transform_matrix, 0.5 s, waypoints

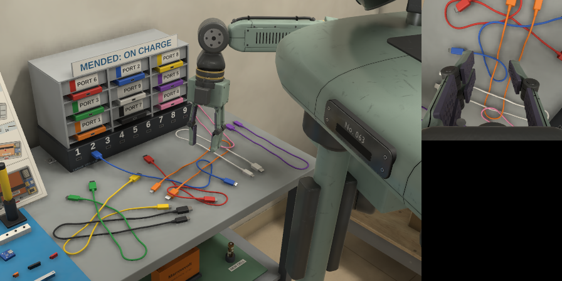R 597 143 101, -14 11 -98, 65 76 -1, 46. Base. Camera -392 491 737, 80 -29 -52, -33 -94 2
matrix: -0.743 0.654 -0.140 0.597 0.645 0.756 0.111 0.143 0.178 -0.008 -0.984 0.101; gripper: 0.046
base: 0.000 0.000 0.000

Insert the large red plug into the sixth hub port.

matrix: 0.032 0.999 0.000 0.626 0.984 -0.032 0.175 0.179 0.175 -0.005 -0.985 0.103
